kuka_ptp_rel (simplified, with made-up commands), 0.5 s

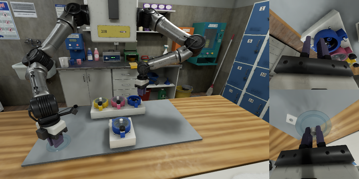R joints 42 30 -58 64 52 -76 59, 567 -277 83, 1 0 -100, 51 86 0, 14. L joints 62 40 -119 127 41 -70 -37, 261 160 128, 0 0 -100, 66 -75 0, 22. Torso joints 574. Base. Camera 1000 -37 504, -89 18 -42, 19 98 2

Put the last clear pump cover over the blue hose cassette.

R: PTP_REL {A1 0.19, A2 2.88, A3 -5.58, A4 14.88, A5 0.64, A6 -3.71, A7 -7.88}
R: GRIP(0.0)
L: PTP_REL {A1 -1.08, A2 7.06, A3 3.65, A4 1.18, A5 1.17, A6 0.46, A7 13.72}
L: GRIP(49.6)
SET_torso({t1 -1.0})
